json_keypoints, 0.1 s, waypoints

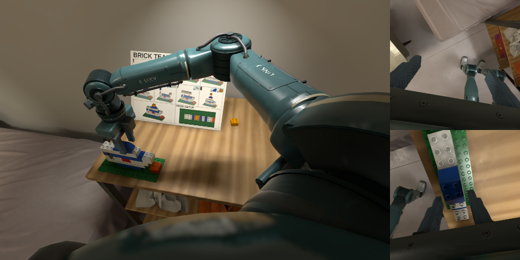R 491 -94 128, 0 1 -100, 62 -78 -1, 43. L 452 363 297, 0 0 -100, 0 -100 0, 110. Base. Head -39 46. Camera 92 -51 545, 54 -44 -72, -63 -78 0
{"right": {"points": [490.5, -95.6, 248.4, 471.3, -70.0, 128.6, 510.3, -119.0, 128.2]}, "left": {"points": [452.5, 362.7, 417.3, 452.5, 297.7, 297.3, 452.4, 427.7, 297.2]}, "base": [0.0, 0.0, 0.000], "head": [-0.680, 0.805]}

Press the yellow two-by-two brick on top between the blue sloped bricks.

{"right": {"points": [420.2, -205.5, 280.4, 410.4, -168.3, 161.9, 456.1, -218.1, 161.7]}, "left": {"points": [452.2, 362.4, 416.5, 452.1, 297.4, 296.5, 452.1, 427.4, 296.5]}, "base": [-0.2, -0.1, 0.000], "head": [-0.678, 0.805]}
